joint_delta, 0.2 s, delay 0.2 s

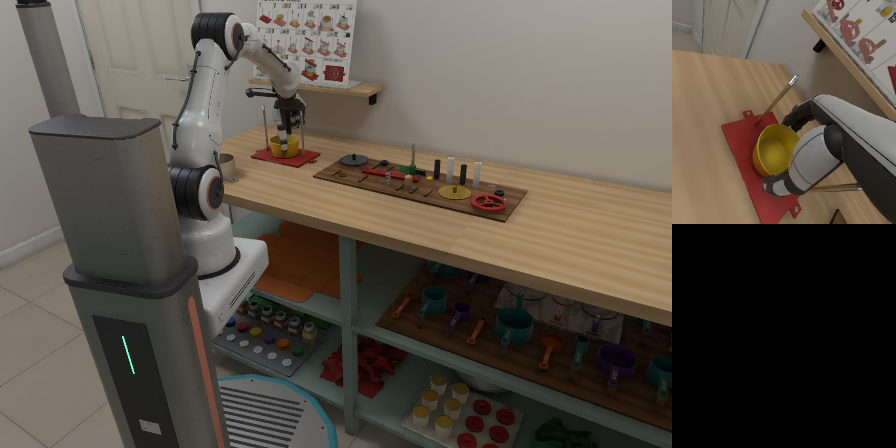R joints 0 31 88 17 32 -46, 774 67 919, 0 0 -100, 94 33 0, 96, tips 21 6 177, 34 123 178, 9 123 178, -14 61 79, -31 59 72. Torso joints 468. Base. Camera -795 -582 1495, 84 25 -48, 27 -96 -3

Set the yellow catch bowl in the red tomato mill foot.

R499501500499499501510t500493500i500508500m500508500r500500502l501499502
